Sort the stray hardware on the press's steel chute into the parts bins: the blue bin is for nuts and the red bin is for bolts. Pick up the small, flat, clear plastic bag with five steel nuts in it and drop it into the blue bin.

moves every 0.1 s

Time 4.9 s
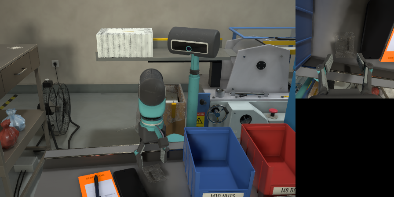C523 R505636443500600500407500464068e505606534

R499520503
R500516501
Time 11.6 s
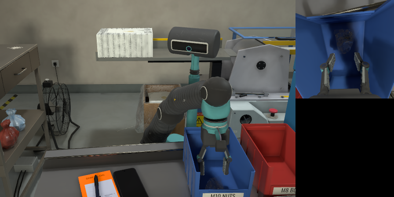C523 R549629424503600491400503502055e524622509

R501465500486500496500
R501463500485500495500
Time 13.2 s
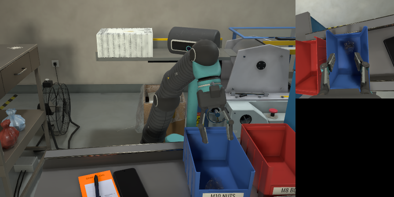C523 R549603424513589456401515499055e521614520

hold
hold
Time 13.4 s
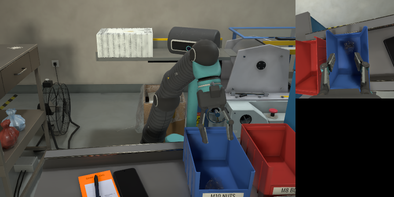C523 R549603424513589456401515499055e521614520

done
